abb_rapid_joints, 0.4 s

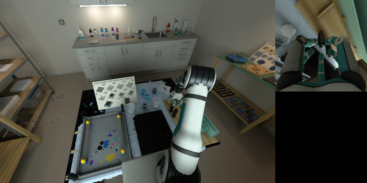R joints 31 44 91 0 46 149, 563 -307 154, 0 0 -100, -100 0 0, 43, tips 0 -30 146, 28 -9 146, 18 24 146, -17 24 146, -28 -9 147. Torso joints 724. Base. Camera 22 166 915, 70 -16 -70, -23 -97 0
MoveAbsJ [31.4,43.6,90.6,-0.1,45.7,148.5], vmax, fine, tool0;
g_MoveTo 43.5;
Set_thumb [0.0,-29.5,146.5];
Set_index [28.4,-9.1,146.4];
Set_middle [17.6,24.3,146.5];
Set_ring [-17.2,24.2,146.4];
Set_little [-27.9,-9.0,146.6];
Set_torso [724.4];
Set_base [0.0,0.0,0.0];

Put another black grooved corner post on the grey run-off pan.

MoveAbsJ [31.4,50.6,89.1,0.0,40.2,148.7], vmax, fine, tool0;
g_MoveTo 43.7;
Set_thumb [0.0,-29.4,146.5];
Set_index [28.5,-9.3,146.2];
Set_middle [17.0,23.9,146.4];
Set_ring [-17.0,23.8,146.3];
Set_little [-28.0,-8.8,146.5];
